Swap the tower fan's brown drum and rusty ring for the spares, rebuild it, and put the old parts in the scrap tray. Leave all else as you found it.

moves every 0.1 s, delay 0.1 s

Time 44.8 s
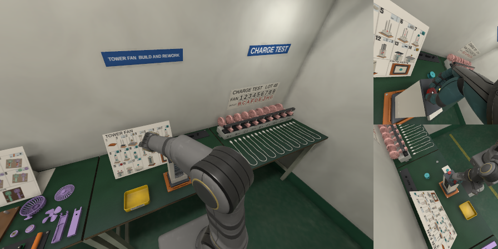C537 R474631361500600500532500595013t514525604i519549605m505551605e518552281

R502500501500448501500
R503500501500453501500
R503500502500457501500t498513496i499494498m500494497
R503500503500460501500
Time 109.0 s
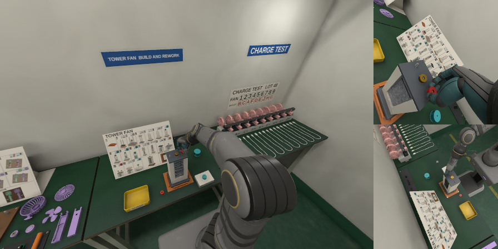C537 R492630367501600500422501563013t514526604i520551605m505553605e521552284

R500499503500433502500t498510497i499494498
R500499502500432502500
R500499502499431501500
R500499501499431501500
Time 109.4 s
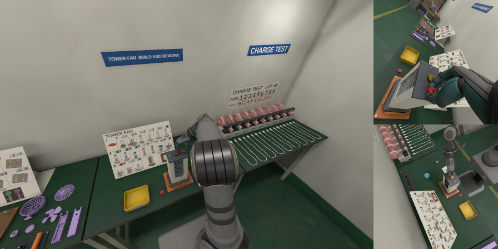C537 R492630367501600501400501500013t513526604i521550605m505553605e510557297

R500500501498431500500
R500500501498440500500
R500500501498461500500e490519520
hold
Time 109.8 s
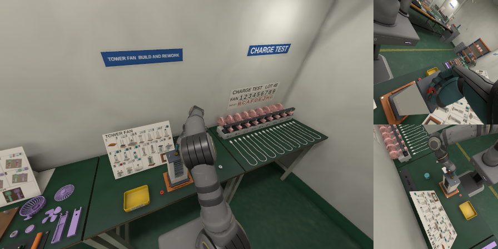C537 R492630367501600501431501428013t513526604i521550605m505553605e505566312

hold
hold
hold
R499499501500502500500t499506498i499497499m500497499
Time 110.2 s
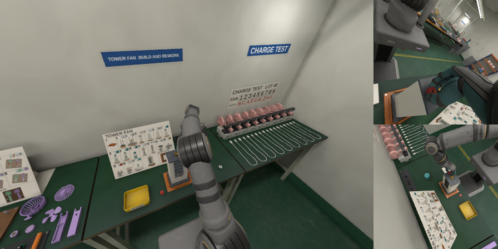C537 R492630367500600500443500418013t513526604i521550605m505553605e503569314

R499499501500504500500t500501500i500499500m500499500
R499499501500506500500t500499500i500501500m500501500
R500498501500511500500t500499500i500502500m500502500
R500498501500528501500t500498500i500502500m500502500
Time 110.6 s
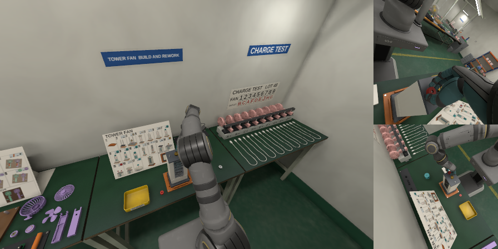C537 R492630367500600500438501422017t513524604i521552605m505555605e504568313

R500497500500548501500t500498500i500502500m500502500
R500498500500562501500t500496500i500507500m500504500e512473464
R500498500500568500500i499508499
R500499501500569500500t499497500i499505500m500503500
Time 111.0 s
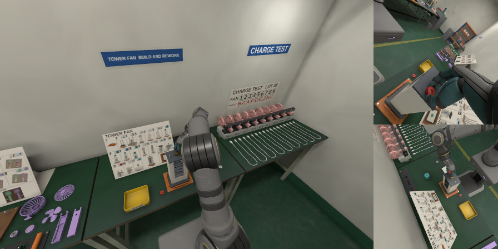C537 R492630367500600501406501465023t513521604i521557606m505558605e507562306

R500499501500568501500
R501499500500567501500
R501500500500565500500
R501500501500558500500
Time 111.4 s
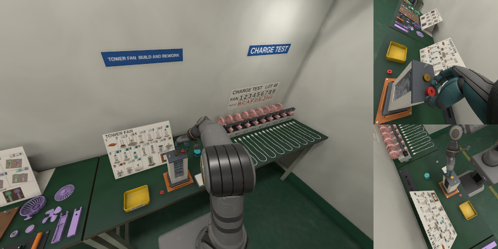C537 R492630367501600499411501545028t513519604i520560606m505560605e516553289

R500499502501550500500
R499498503502544500500
R499497502502542500500
R499498502501541500500
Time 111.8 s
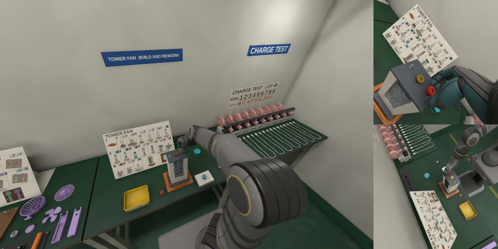C537 R492630367501600499453501588028t513519604i520560606m505560605e527551278

R499498502501541501500
R500500502501543500500
R501500502501551500500
R502499503501559500500
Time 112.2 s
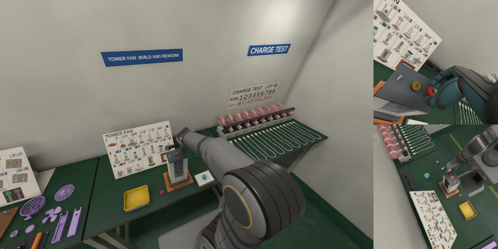C537 R492630367500600499509501600028t513519604i520560606m505560605e524551277

R501498503501566500500
R501499502501569499500
R501500501500569499500
R501500500500569499500
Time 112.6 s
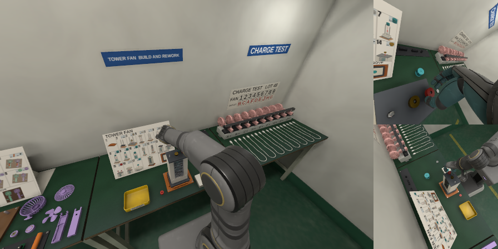C537 R492629368499600500577500563028t513519604i520560606m505560605e514553288

R501501499500569500500
R500502499499569500500
R500503499499569500500
R500503500499564500500
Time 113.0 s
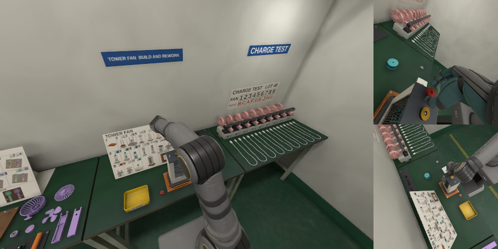C537 R493630367499600501599501485028t513519604i520560606m505560605e503561302

R500502500499544500500
hold
hold
R501499500500501500500
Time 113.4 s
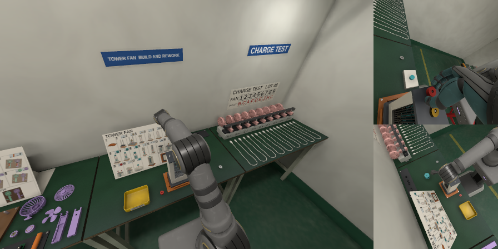C537 R492630367500600500586500449028t513519604i520560606m505560605e501566309

hold
Rt500503501i500496500m500497500
Rt500504501i500494500m500495500
Rt500505500i500494500m500495500
Rt500506500i500494500m500495500
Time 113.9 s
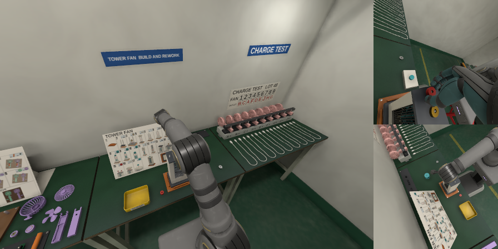C537 R492630367500600500586500449020t513522605i520555606m505555605e501566309

Rt500505500i500494500m500495500
Rt500499500i500494500m500495500
Rt500503499i500498499m500499499
Rt501509497i499497498m500498498
Rt501515496i499496498m500496498
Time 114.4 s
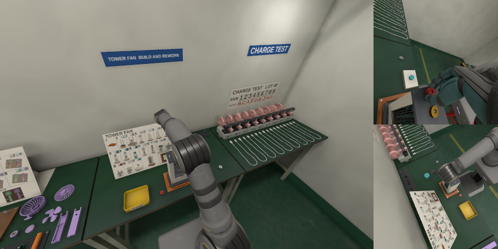C537 R492630367500600500586500449016t513523605i520550606m505552606e500566309

Rt501516495i499494498m500494498
R501500500500499500500i499493498
R501500500500494500500t501514496m499493497
R501499500500484500500
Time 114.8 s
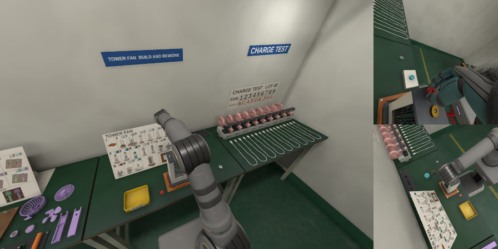C537 R492630367500600500587500451013t513525604i520550605m506552605e501566308

R501499500500465500500
R501499501500448500500
R501499501500437500500
R501499501500433500500
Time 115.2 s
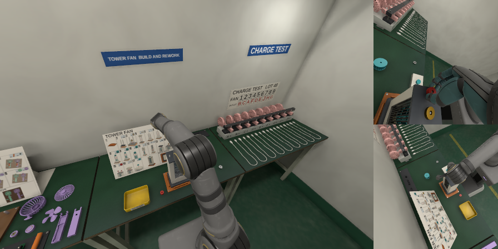C537 R493630368499600500600501501013t513525605i520550605m505552605e504560300

R501499500500432499500
R501499501500431499500
R500500501500431500500
R501500500500432500500t500515495m500495498
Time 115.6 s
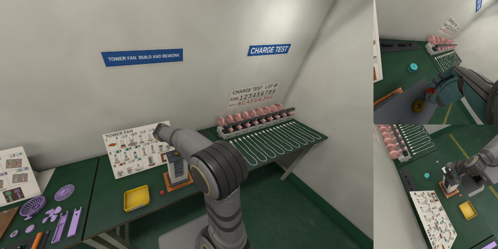C537 R492630368500600499567500574013t514525605i520550605m505551605e516553286

R501500500501437501500
R501500500500441501500
R501500501500447501500
R501499501501453500500t499513496
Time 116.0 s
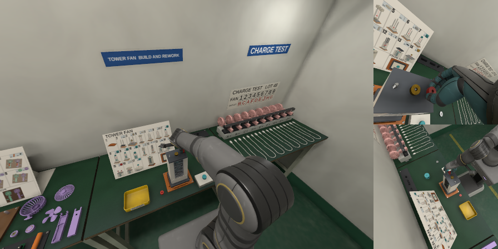C537 R492630367500600499499501600013t514526604i520551605m505552605e524551276

R501499501501458501500
R501500502500460501500
R501500502500460501500
R501500502500458501500
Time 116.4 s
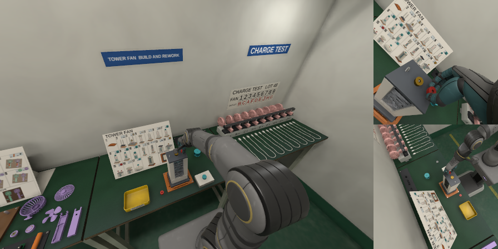C537 R492630367501600499452501587013t513526604i521551605m505552605e527551278

R501500501500456501500
R501499502500448501500
R500499502500440501500e456511541
R500499502500434501500
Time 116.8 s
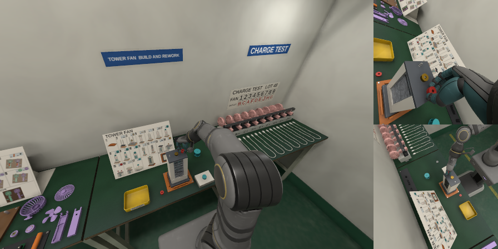C537 R492630367502600500415502553013t513526604i521551605m505553605e522552283

R500499502500432502500
R500499502500431502500
R500500501499431501500
R500500501499431501500
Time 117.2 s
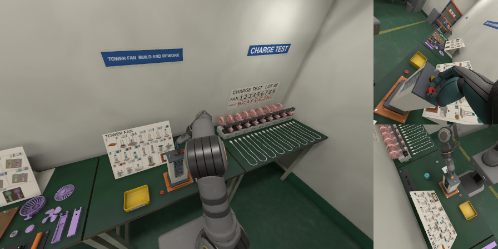C537 R492630367501600501403501475013t513526604i521551605m505553605e509558300

R500500501498435500500e484530537
R500499501498455500500
R500499501499476500500
hold
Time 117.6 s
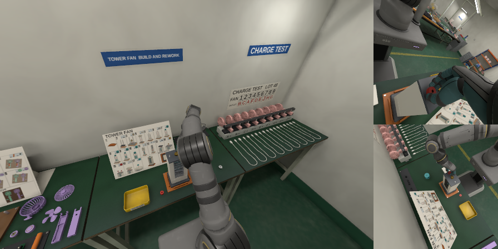C537 R492630367500600501442501419013t513526604i521551605m505553605e503569313

hold
hold
R500500500499502500500t499510497i499494498m500495498
R500500500500504500500t500503499i500498499m500498499
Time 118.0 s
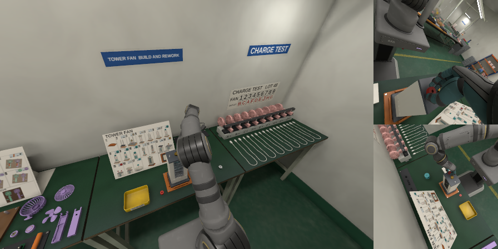C537 R492630367500600500443500418013t513526604i521551605m505553605e503569314

R500499500500507500500t500499500i500501500m500501500
R500498500500511500500t500499500i500502500
R500498501500529500500t500499500i500502500m500502500
R500497501500548500500t500498500i500503500m500503500
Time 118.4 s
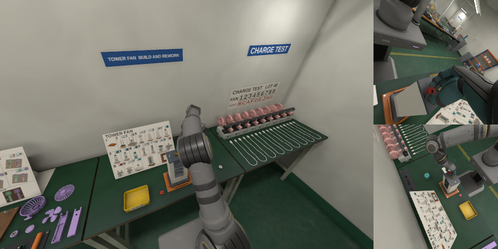C537 R492630367500600500435500424017t513524605i521552605m505554605e504568313

R500497500500562500500t500495500i500507500m500506500e512473464
R500498500500567501500i499508500m500504500
R500499500500568501500t500497500i499505500
R501499501500568501500i499501500m500501500
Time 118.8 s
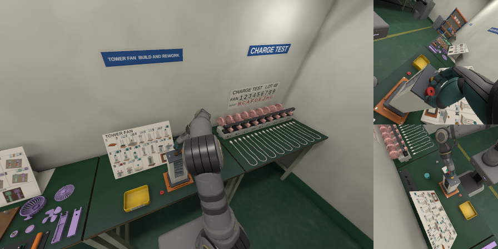C537 R492629367501600500400501496028t513519604i520560605m505559605e509557298

R501500500500566500500
R501500500500564500500
R500500501500557500500
R500499502501550500500
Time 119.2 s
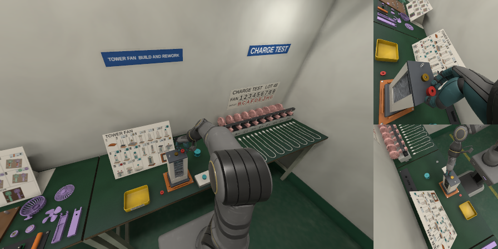C537 R492630367501600498426502567028t513519604i520560605m505560605e524551282

R499498503502544500500
R499497502502542500500
R499498502502541500500
R499498502501541500500
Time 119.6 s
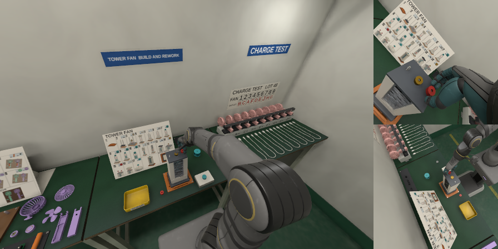C537 R492629367500600499469501595028t513519604i520560605m505560605e527551276

R500500502501543500500
R501499503501550500500
R502499503501558500500
R502499503501565500500
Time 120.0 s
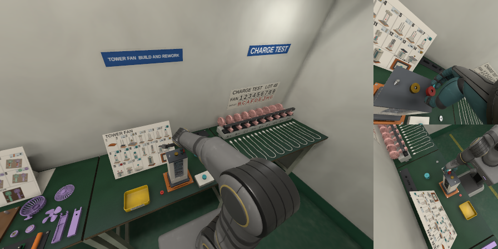C537 R492629367500600499525501597028t513519604i520560605m505560605e522551278

R501499502501568500500
R501500501501569499500
R501500500500570499500
R500501499499570499500
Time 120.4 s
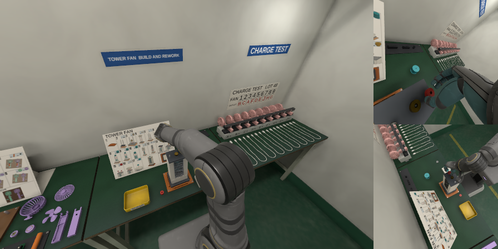C537 R493629368499600501582500557028t513519604i520560605m505560605e514553287

R500502499499569500500
R500503499499569500500
R500503499499565500500
R500501500499546500500
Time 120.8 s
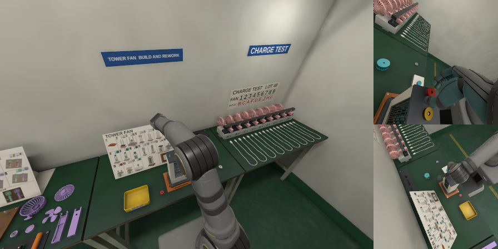C537 R493630367500600501595500468028t513519604i520560605m505560605e502563305

hold
hold
R501500500
hold
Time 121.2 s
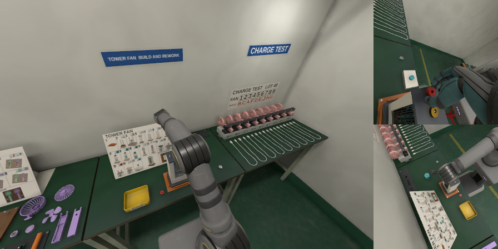C537 R492630367500600500586500449028t513519604i520560605m505560605e500566309

Rt500503500i500497500m500497500
R501500500500500500500t500505500i500495500m500495500
Rt500505500i500495500m500495500
Rt500505500i500495500m500495500
Rt500499500i500494500m500495500
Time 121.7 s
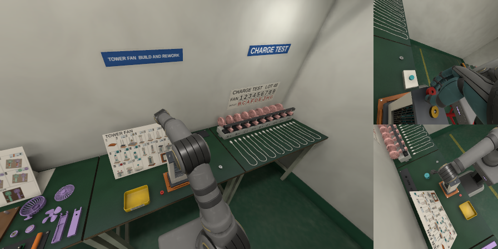C537 R493630367500600500586500449020t513523605i520555605m505555605e500566309

Ri500494500m500495500
Ri500494500m500495500
Rt500504499i500499499m500499499
Rt500510498i500497498m500498498
Rt501515496i499495497m500495497
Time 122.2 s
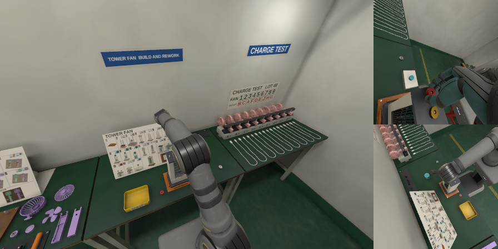C537 R493630367500600500586500449016t513521605i520549606m505551606e500566309

R500499501500499500500t501515496i499494498m500494497
R500499500500494500500t501513496m500493497
R500499500500486500500t500509498i499496499m500495498
R501499500500468500500t500508498i499495499
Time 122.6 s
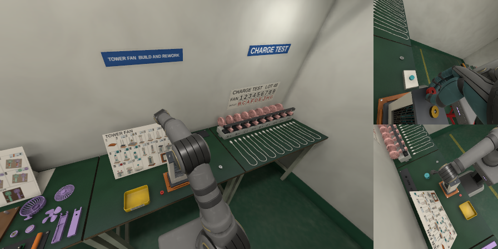C537 R492630367500600500587500451013t513524604i520550605m506551605e500566308

R501499501500450500500
R500499501500437500500
R500499501500433500500
R500499500500432500500t500511497i499495498
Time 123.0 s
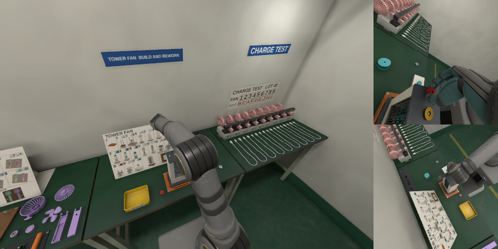C537 R493630368500600500600500510014t513524604i520550606m506551605e506558297

R500499500500432500500t500512497m499494498
R500499500500432500500t500514496i499494497
R500499500500432500500i499494498
R501499500501436500500t500513496
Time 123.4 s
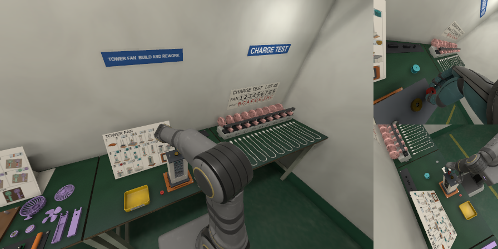C537 R492630368500600499560501580013t514524604i520550605m505551605e518552283

R501500500500441500500m500494497
R501500500500447501500
R501499501500453501500
R501499501501458501500
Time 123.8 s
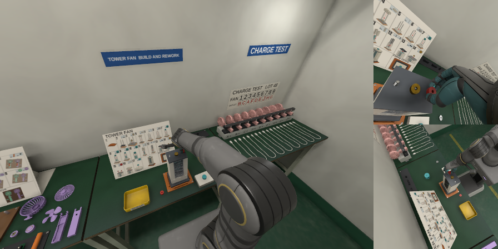C537 R492630367501600499501501600013t514525604i521550605m505552605e524551277

R501500501501460501500
R501500501500459501500
R501500501499458501500
R501499501499457501500
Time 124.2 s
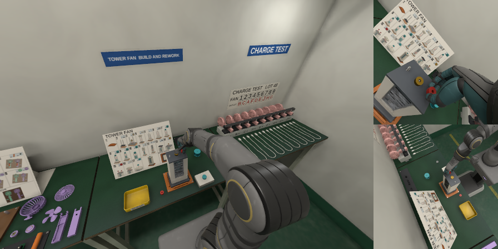C537 R492630367501600500453500588013t514525604i521550605m505552605e527551277

R501499501500450501500
R500499502500441501500t500511497i498492497m500492497e456510540
R500499502500434501500
R500498502500431502500
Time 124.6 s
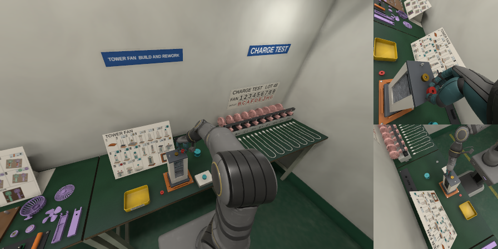C537 R492630367502600500412502547013t513525604i521550605m505552605e519552286

R501499501499431502500
R501499501499431501500e475532552
R501500501499432501500
R500500501498434500500
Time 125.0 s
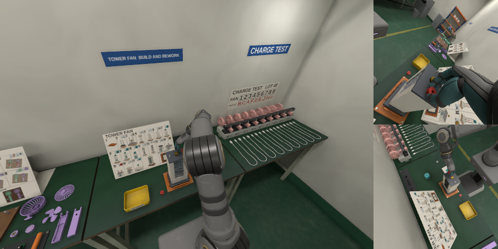C537 R492630367501600502410501457013t513525604i520550605m506552605e505563307

R501497501498452500500
R500493501
R500490501
R500489501
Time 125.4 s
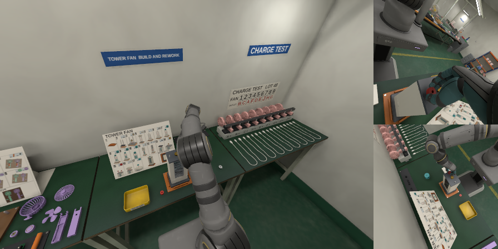C537 R492628367500600501443501418013t513525604i520549605m506551605e503568313

R500492501
hold
hold
hold
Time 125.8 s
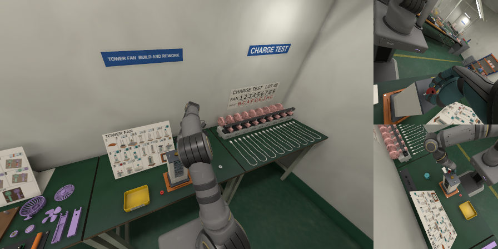C537 R492626367500600500443500418013t513524604i520549605m506551605e504568313

Rt502513496i499494498m499493497
hold
R501497501
R501491504500502500500
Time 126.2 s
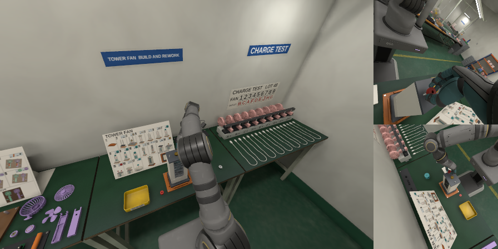C537 R492626367500600500443500418013t513524604i521549605m505551605e504568313

R502488508500508500500e510499503
R502491514500517501500e512499504
R504494519500525501500
R504495523500530500500
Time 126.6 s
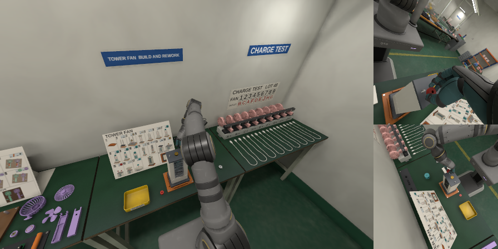C537 R493623371500600500430500428013t513525604i521549605m505551605e507568315

R504495526500532500500
R504495526500532500500
R504503527500532500500
R504519526501532500500
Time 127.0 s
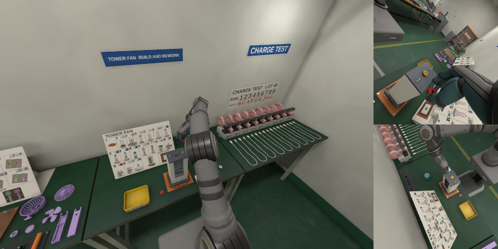C537 R494622380500600500408500460013t513525604i521549605m505551605e509569316

R503538525501530501500
R503552522501527501500
R503560519500523500500e493513510
R503564517500521500500e492516513
